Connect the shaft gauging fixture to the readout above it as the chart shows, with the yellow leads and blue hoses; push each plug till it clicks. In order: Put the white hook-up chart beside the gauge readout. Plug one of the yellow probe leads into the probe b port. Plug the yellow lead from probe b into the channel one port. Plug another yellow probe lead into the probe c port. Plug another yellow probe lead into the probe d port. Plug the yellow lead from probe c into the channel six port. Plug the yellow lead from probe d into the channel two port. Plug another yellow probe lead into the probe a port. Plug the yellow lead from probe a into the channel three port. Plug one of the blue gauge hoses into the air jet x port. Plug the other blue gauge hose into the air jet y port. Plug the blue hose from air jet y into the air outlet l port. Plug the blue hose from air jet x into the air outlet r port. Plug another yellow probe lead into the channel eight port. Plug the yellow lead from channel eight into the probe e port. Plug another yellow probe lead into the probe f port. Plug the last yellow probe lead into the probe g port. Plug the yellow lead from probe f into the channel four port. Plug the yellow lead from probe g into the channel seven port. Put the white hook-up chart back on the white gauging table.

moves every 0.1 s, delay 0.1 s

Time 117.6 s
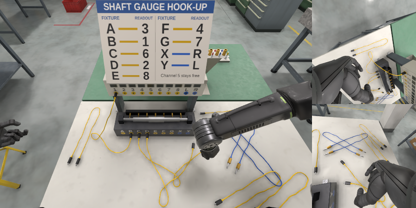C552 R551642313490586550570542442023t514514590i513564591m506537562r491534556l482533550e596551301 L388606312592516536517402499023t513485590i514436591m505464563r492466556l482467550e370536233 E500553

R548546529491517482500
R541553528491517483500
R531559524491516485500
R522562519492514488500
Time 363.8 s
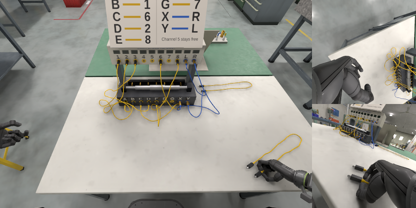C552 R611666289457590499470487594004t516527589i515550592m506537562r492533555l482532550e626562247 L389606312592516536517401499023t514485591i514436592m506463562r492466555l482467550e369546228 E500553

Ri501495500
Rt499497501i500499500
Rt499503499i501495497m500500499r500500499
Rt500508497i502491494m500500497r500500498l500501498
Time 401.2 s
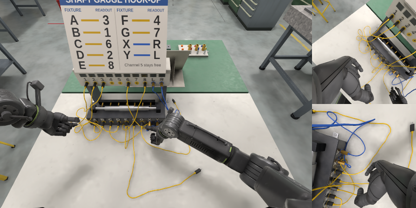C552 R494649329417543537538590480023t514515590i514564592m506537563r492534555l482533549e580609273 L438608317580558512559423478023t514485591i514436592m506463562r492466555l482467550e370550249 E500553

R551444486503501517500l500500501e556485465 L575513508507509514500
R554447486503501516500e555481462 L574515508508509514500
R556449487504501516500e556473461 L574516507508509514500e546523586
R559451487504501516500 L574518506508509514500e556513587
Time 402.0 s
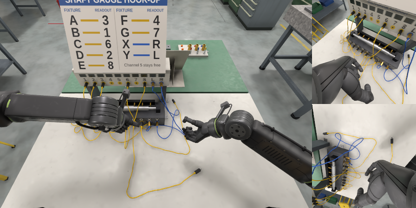C552 R528617321410512541506599485023t514515590i514564592m506537563r492534555l482533550e615587250 L482620322562578509572448454023t514485591i514436592m506463562r492466555l482467550e401558300 E500553

R566463489504500511500 L545520503507507510500e570480541
R560468490504500509500e531397485 L528513502505505507500e550483526
R551473492503499506500e518387505 L514507501
R545478495503499503500e506399513
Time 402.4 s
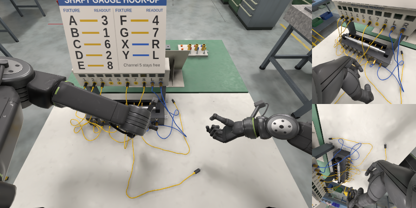C552 R547607317409501540495599487023t514515590i514564592m506537563r492534555l482533550e626556243 L493626323555583511574458447023t514485591i514436592m506463562r492466555l482467550e418552311 E500553

R550481497503500501500e499421503
R562481496504501500500e496444486 L498500499
R572482493505500498500e496462476
R576484489505499497500e497477471
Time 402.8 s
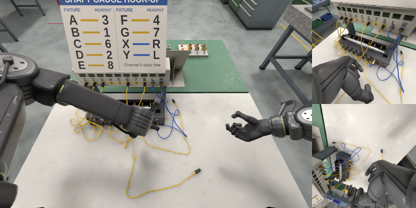C552 R565601315408500540495599490023t514515590i514564592m506537563r492534555l482533550e626533242 L494626323555583510573458446023t514485591i514436592m506463562r492466555l482467550e420552311 E500553

R577489488505498494500e498489473
R576495489504498491500e500501475
R574502490504497488500e500504480
R570508491504497486500e501507488
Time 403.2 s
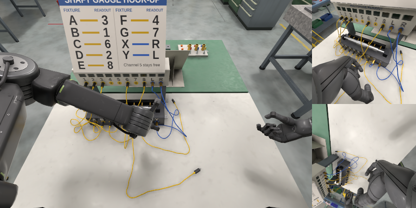C552 R589599313408505538503600495023t514515590i514564592m506537563r492534555l482533550e625531234 L494626323555583510573458446023t514485591i514436592m506463562r492466555l482467550e419552311 E500553

R561514491505497487500
R549517492505498489500
R532515494
R517510497502499495500
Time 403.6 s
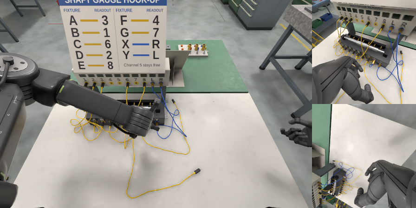C552 R606604310408514537515599501023t514515590i514564592m506537563r492534555l482533550e625533232 L494626323555583510573458446023t514485591i514436592m506463562r492466555l482467550e419552311 E500553

hold
R500501499
hold
hold
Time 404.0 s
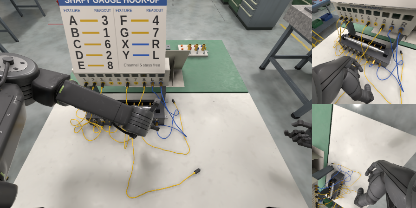C552 R608606310408516536518598501023t514515590i514564592m506537563r492534555l482533550e626533233 L494626323555583510573458446023t514485591i514436592m506463562r492466555l482467550e419552311 E500553

hold
hold
R498499498
R497499498 L497500499
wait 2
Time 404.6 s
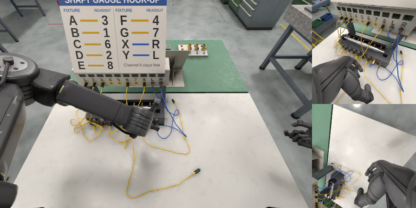C552 R608606310408516536518598501023t514515590i514564592m506537563r492534555l482533550e626533232 L494626323555583510573458446023t514485591i514436592m506463562r492466555l482467550e419552311 E500553

R498499499
L499499499
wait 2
B497500497
B488499485
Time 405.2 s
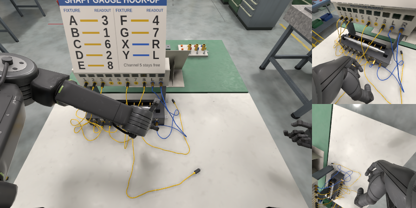C552 R608606310408516536518598501023t514515590i514564592m506537563r492534555l482533550e626533232 L494626323555583510573458446023t514485591i514436592m506463562r492466555l482467550e419552310 E500553

B473499467
B458499450
B449499441
B448499439
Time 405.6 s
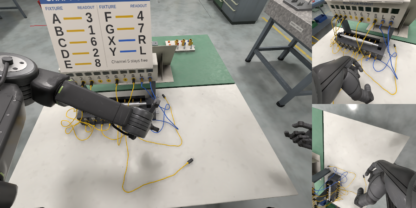C553 R608606308408516536518598501023t514515590i514564592m506537563r492534555l482533550e625532230 L494626321555583510573458446023t514485591i514436592m506463562r492466555l482467550e419551309 E500553

B454499445
B465499458
R494501509499500500500 B482499478
hold
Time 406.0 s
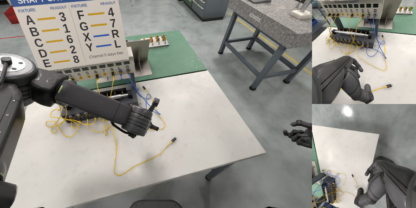C552 R607605312408516536518598502023t514515590i514564592m506537563r492534555l482533550e625533236 L493625325555583511574459446023t514485591i514436592m506463562r492466555l482467550e418552315 E500553

hold
R500501504
hold
hold
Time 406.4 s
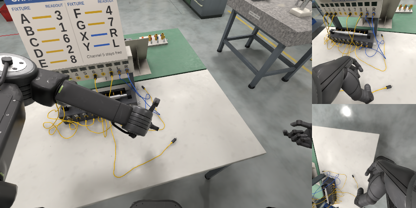C553 R608606310408516536517598501023t514515590i514564592m506537563r492534555l482533550e626533231 L494626323555583510573458447023t514485591i514436592m506463562r492466555l482467550e419552309 E500553

hold
hold
L498501502
hold
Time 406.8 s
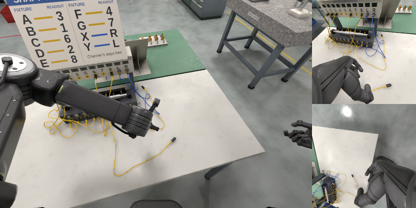C552 R608606310408516536517598501023t514515590i514564592m506537563r492534555l482533550e626533233 L494626323555583510573458446023t514485591i514436592m506463562r492466555l482467550e419552312 E500553

hold
hold
hold
hold
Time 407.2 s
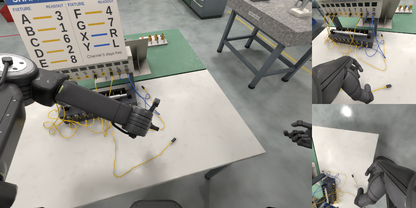C552 R608606310408516536517598501023t514515590i514564592m506537563r492534555l482533550e626533232 L494626323555583510573458446023t514485591i514436592m506463562r492466555l482467550e419552311 E500553

R499500499 L499501499
R499505500e500507501 L499506500e500506500
R499514500e500516501 L499514500e501515500
R499523499e500525501 L499524499e500524500
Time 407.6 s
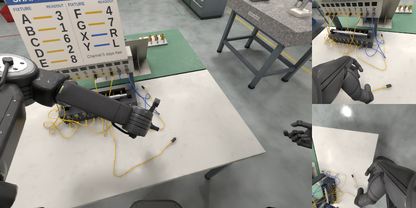C552 R608606310408516536517598501023t514515590i514564592m506537563r492534555l482533550e626533233 L494626323555583510573458446023t514485591i514436592m506463562r492466555l482467550e419552311 E500553

R499531498e501532501 L499531499e501531500
R499532498e501531502 L499532498e501531500
R498529499e501529502 L499529499e501529500
R499526499e500526502 L498526499e501526500
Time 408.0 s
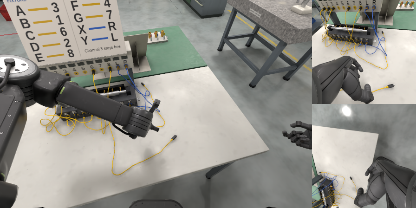C552 R608607310408516536517599501023t514515590i514564592m506537563r492534555l482533550e626534233 L494628323555583510573458446023t514485591i514436592m506463562r492466555l482467550e419553311 E500553

R499526499e500528501 L498526499e500526500
R499523499e500527499 L498524499e500525500
R499516499e499522498 L499517499e500520500
hold
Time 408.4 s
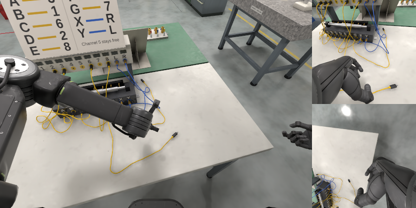C552 R608607310408516536517598501023t514515590i514564592m506537563r492534555l482533550e626534233 L494627323555583510573458446023t514485591i514436592m506463562r492466555l482467550e419552311 E500553

hold
hold
hold
L501501499
L509506500502502502500e517497506
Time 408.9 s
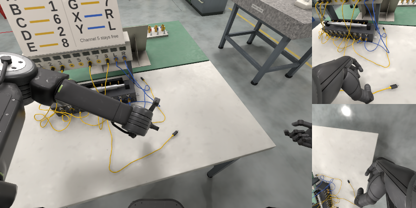C552 R608605310408516536517598501023t514515590i514564592m506537563r492534555l482533550e626533233 L494625323555583510573458446023t514485591i514436592m506463562r492466555l482467550e419551311 E500553

L518512501503503504500e534493511
L528519503506505507500e555492514
L535526504507507509500e566499512
L538533505509508511500e567511508
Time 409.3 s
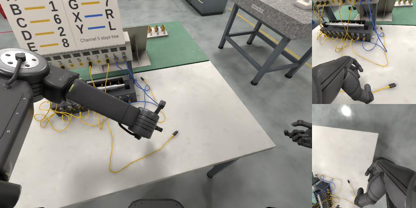C552 R608605310408516536517598501023t514515590i514564592m506537563r492534555l482533550e626533233 L500629324551585512573464442023t514485591i514436592m506463562r492466555l482467550e433550315 E500553

L537541505510509512500e566524502
L531547504511509511500e557537496
L524549503510509510500e540547491
L514545501e521549489
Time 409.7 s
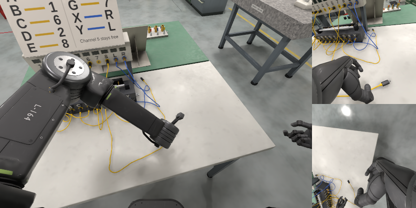C552 R607606310408516536517598501023t514515590i514564592m506537563r492534555l482533550e625533233 L510643326541590516571479433023t514485591i514436592m506463562r492466555l482467550e450559314 E500553

L507538500504504504500e507546488
L501525499
hold
hold
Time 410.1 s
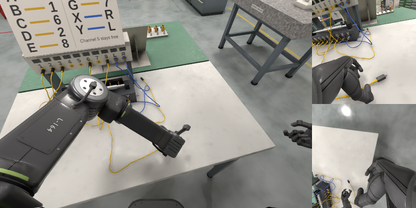C552 R607606310408516536517598501023t514515590i514564592m506537563r492534555l482533550e625533233 L513655327538591518569486429023t514485591i514436592m506463562r492466555l482467550e452571311 E500553

hold
hold
L499500499
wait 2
L504503502501500499500t500495500i500505500
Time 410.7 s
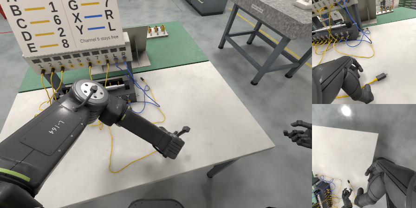C552 R607606310408516536517598501023t514515590i514564592m506537563r492534555l482533550e625533233 L513655327538591518569486429023t514485591i514436592m506463562r492466555l482467550e452571311 E500553

L509508505e505513495
L513515508501501499500i500505500e505523491
L513521508i501505500e504531487
L509523506501502500500t501498500i501505500e502531486
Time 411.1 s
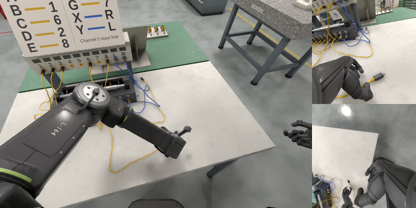C552 R607606310408516536517598501023t514515590i514564592m506537563r492534555l482533550e625533233 L516658329539590519568486428016t514481591i514441592m506463562r492466555l482467550e453576309 E500553

L505522503i501505500e500529486
L501516501t500497500i500505500e499521489
Lt500497500i500505500
Lt500496500i500505501
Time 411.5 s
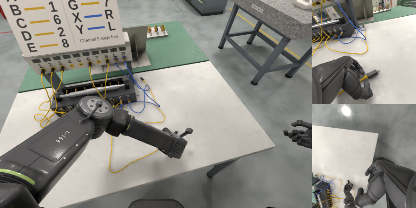C552 R607605310408516536517598501023t514515590i514564592m506537563r492534555l482533550e625533233 L518664330538590519567487427010t514478591i515448591m506463562r492466555l482467550e453584306 E500553

Lt500496500i500504501
R499500499 Lt500496499i500503501
Lt500496499i500503501
Lt500497500i500503502
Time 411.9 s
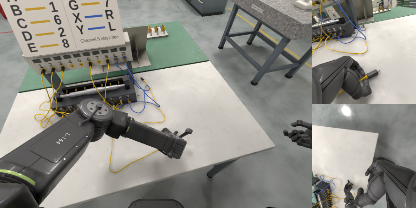C552 R608606310408516536517598501023t514515590i514564592m506537563r492534555l482533550e626533233 L518665330539590519567487427003t514474590i516454590m506463562r492466555l482467550e453584306 E500553

Lt500497500i500503501
Lt501500500i500499501
L500501498t501494497i501504498m500500499r500500499l500500499
L500494498t502488494i502509495m500500497r500500497l500500498
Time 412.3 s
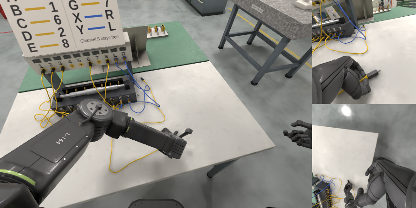C552 R607606310408516536517598501023t514515590i514564592m506537563r492534555l482533550e626533233 L518665330539590519567487427000t515472591i516456591m506463562r492466555l482467550e453584306 E500553

L500487499t501485492i502512493l501500498e500489506
L499480499t501488495i502510495m500500497l501500498e500483509
L499478499t501493497i501506497m500500497r500500498l501499498e501479510
L499483499i501505498r500500498e502483508
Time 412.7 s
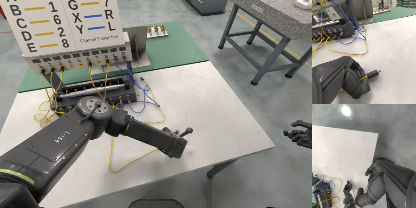C552 R607606310408516536517598501023t514515590i514564592m506537563r492534555l482533550e625533233 L518661330539590519567487427000t514470590i516457591m506463559r492466552l483467548e453580308 E500553

L499489499t501493497m500500497r500500498l500500498
Li501506497r500500498l500500498
Lm500500497r500500498
hold
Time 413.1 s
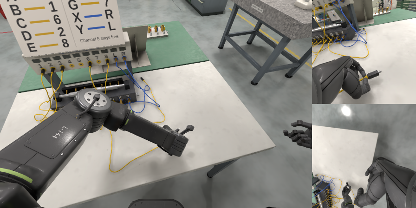C552 R607605310408516536517598501023t514515590i514564592m506537563r492534555l482533550e625533233 L518658330539590519567487427000t514471591i516457591m506463556r492466550l482466545e453577309 E500553

Lm500500498r500499498l500500498
hold
hold
L503488500498500498500
L507475502497500496500e500479508
